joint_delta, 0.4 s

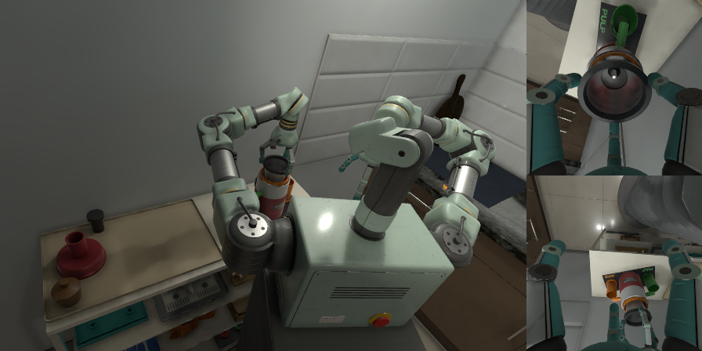R joints 111 40 -76 127 -105 127 137, 340 -162 1147, 0 0 -100, 0 100 0, 142, tips 0 -82 147, 71 41 147, -71 41 147. L joints 93 17 -77 83 -137 131 103, 538 57 1060, 0 0 -100, 10 100 0, 102, tips 0 60 147, 51 -29 147, -50 -29 147. Torso joints 380. Base. Camera -342 305 1672, 78 -18 -60, -10 -98 17

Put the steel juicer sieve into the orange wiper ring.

L460504499517485472523485t500490501i484509500m516507500 B500500500
